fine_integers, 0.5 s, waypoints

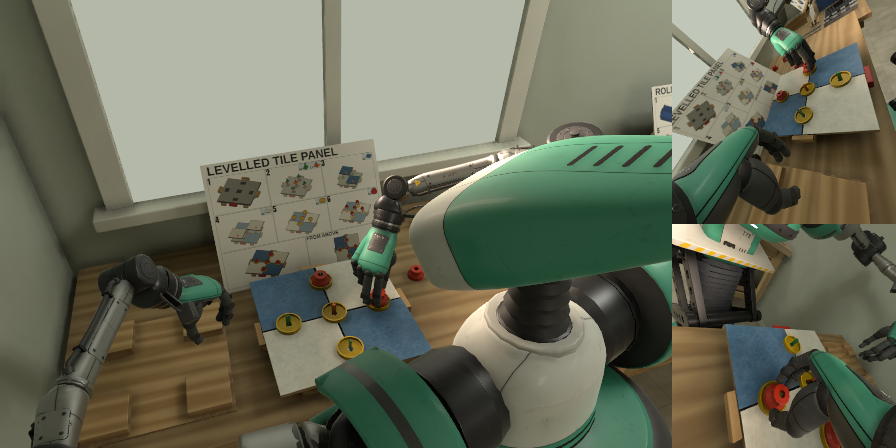R 414 -89 85, 1 0 -100, -49 87 0, 35, tips 14 20 125, 24 70 125, 6 70 125, -10 42 57, -22 41 52. L 476 250 130, 1 1 -100, -36 93 0, 42, tips 15 -18 125, 23 -75 126, 7 -75 125, -10 -40 66, -21 -40 59. Base. Camera -136 375 798, 67 -44 -60, -55 -84 0
41393,-8871,8462,-8000,30306,-15,3502,1427,2019,12453,2405,6993,12528,602,7048,12530,-977,4221,5736,-2188,4116,5170,47600,25010,12964,-5662,30797,62,4228,1517,-1796,12466,2346,-7519,12567,657,-7528,12525,-1015,-3996,6567,-2125,-3953,5908,0,0,0

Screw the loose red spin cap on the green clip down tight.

41180,-8807,8429,-22453,21932,-99,3721,1520,2067,12455,2381,7258,12503,598,7320,12528,-976,4048,6380,-2086,3833,5766,47571,25020,12962,-5660,30802,50,4219,1558,-1814,12465,2343,-7525,12565,608,-7565,12510,-1021,-3987,6563,-2165,-3965,5828,-4,3,1
